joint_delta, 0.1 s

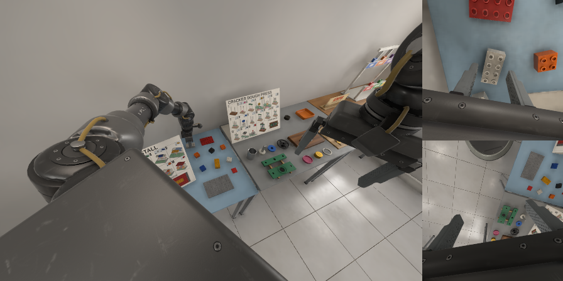R joints 156 3 -128 118 -29 45 -152, 383 -50 550, 0 0 -100, 0 100 0, 110. L joints 71 46 -126 54 -40 14 -110, 503 550 40, 0 0 -100, -64 -77 0, 50. Torso joints 833. Base. Camera 110 48 805, 50 40 -77, 62 -78 0

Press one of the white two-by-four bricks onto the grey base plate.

R500500500501500500501500 L474481501461516515498466 B500500500
